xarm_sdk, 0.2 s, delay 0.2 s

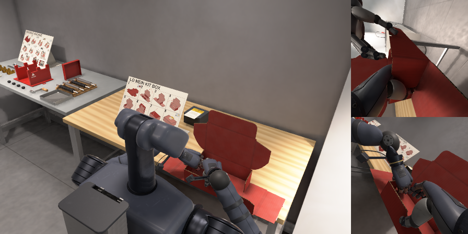R 475 6 884, 34 24 -91, 74 53 42, 66, tips 15 7 125, 21 88 126, 4 87 125, -12 88 122, -28 90 109. L 573 96 820, 65 -5 -76, 7 100 0, 0, tips 15 -42 124, 21 -55 125, 4 -54 125, -13 -53 121, -28 -52 110. Base. Camera -378 -363 1696, 74 46 -50, 54 -84 2
right.set_servo_cartesian([475.0, 6.2, 883.8, 155.2, 0.1, 125.3])
right.set_gripper_position(583)
right.move_thumb(14.8, 6.7, 124.6)
right.move_index(21.1, 87.6, 125.6)
right.move_middle(4.1, 87.4, 125.3)
right.move_ring(-12.4, 88.0, 121.8)
right.move_little(-28.0, 90.3, 108.9)
left.set_servo_cartesian([573.0, 96.4, 820.1, -179.7, 40.9, 176.1])
left.set_gripper_position(0)
left.move_thumb(14.6, -41.5, 124.1)
left.move_index(20.8, -54.6, 125.1)
left.move_middle(3.8, -53.9, 124.9)
left.move_ring(-12.7, -52.9, 121.1)
left.move_little(-28.2, -51.6, 109.8)
base.move(0.0, 0.0, 0.0)

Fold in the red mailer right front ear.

right.set_servo_cartesian([464.2, -18.3, 883.1, 154.3, 0.0, 142.6])
right.set_gripper_position(577)
right.move_thumb(14.9, 6.7, 124.7)
right.move_index(21.0, 87.4, 125.1)
right.move_middle(4.1, 88.1, 125.2)
right.move_ring(-12.4, 87.8, 121.8)
right.move_little(-28.0, 91.0, 108.6)
left.set_servo_cartesian([575.0, 98.0, 809.4, -180.0, 41.6, 175.9])
left.move_thumb(16.9, -61.5, 116.0)
left.move_index(20.0, -44.4, 121.2)
left.move_middle(4.2, -49.4, 122.6)
left.move_ring(-12.1, -50.9, 120.3)
left.move_little(-27.9, -50.4, 109.2)
